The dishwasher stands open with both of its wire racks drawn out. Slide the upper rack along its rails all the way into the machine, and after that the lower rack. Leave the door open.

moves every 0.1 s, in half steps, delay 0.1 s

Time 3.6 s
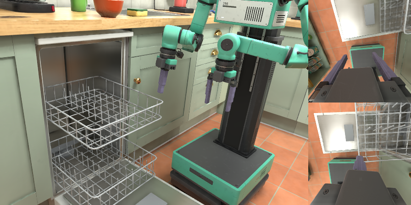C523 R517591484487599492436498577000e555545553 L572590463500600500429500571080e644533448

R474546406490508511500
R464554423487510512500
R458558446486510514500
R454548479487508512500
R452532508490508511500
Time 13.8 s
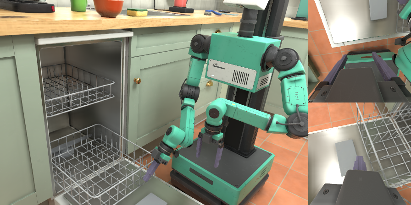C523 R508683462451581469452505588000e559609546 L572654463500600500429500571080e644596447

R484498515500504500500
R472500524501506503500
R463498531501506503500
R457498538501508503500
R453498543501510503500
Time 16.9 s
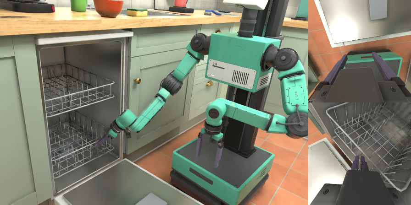C523 R444681517434575500493493600036e537602553 L572654464501600500429500571080e644597447

R553492453500496500540
R562490441498496499534
R560486441499496497500
R555484443499494497500e518508496
R543486452e513504494
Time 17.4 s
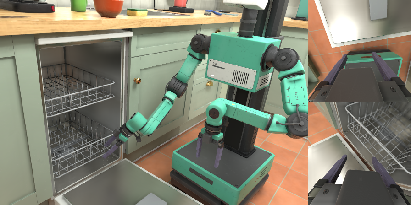C523 R457678504435576498490494599079e543605553 L572654464500600500429500571080e644597447

R533486463500498500500
R522490474500498500500
R512494485
R505496493
hold
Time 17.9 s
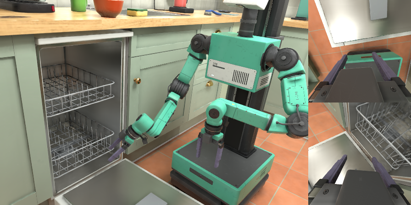C523 R464676496435576496487494599079e546606552 L572654464500600500429500571080e644597447

hold
hold
hold
hold
hold
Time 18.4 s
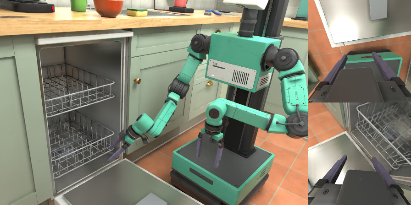C523 R464676496435576496487494599079e546606552 L572654464500600500429500571080e644597447

hold
hold
hold
hold
hold
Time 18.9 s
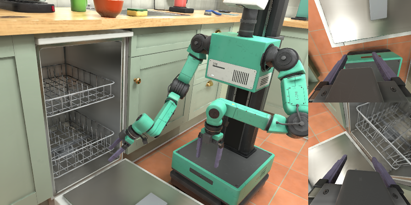C523 R464676496435576496487494599079e546606552 L572654464500600500429500571080e644597447

done
